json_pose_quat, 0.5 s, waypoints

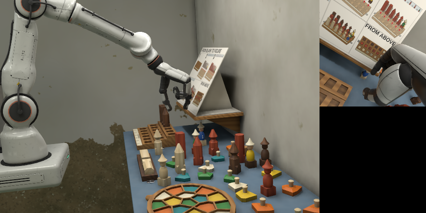R 637 165 177, 1 10 -100, 100 2 1, 26, tips 21 34 176, 21 100 178, 9 61 105, -14 57 93, -30 56 85. Base. Camera 398 -1310 433, 11 98 -17, 99 -12 -8
{"arm": {"position": [0.637, 0.165, 0.177], "rotation": [0.032, -0.700, -0.713, -0.036], "gripper": 0.026, "thumb": [0.021, 0.034, 0.176], "index": [0.021, 0.100, 0.178], "middle": [0.009, 0.061, 0.105], "ring": [-0.014, 0.057, 0.093], "little": [-0.030, 0.056, 0.085]}, "base": [0.000, 0.000, 0.000]}

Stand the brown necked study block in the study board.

{"arm": {"position": [0.690, -0.021, 0.177], "rotation": [0.050, -0.691, -0.719, -0.051], "gripper": 0.025, "thumb": [0.021, 0.033, 0.176], "index": [0.022, 0.100, 0.178], "middle": [0.009, 0.062, 0.105]}}
